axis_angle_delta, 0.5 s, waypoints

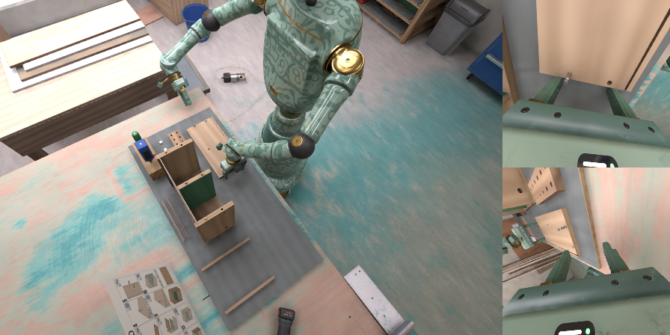R 475 -271 68, 0 74 -67, 0 -67 -74, 60. L 473 170 25, 1 1 -100, -100 -1 -1, 80. Base. Camera 749 654 1183, -28 -36 -89, -83 55 4

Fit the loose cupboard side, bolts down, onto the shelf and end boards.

right position: 0.0 0.0 0.0
left position: 0.0 -8.3 0.1; rotation: -0.84 -0.12 -0.54 0.2; gripper: 8.0
base: 0.0 0.0 0.0
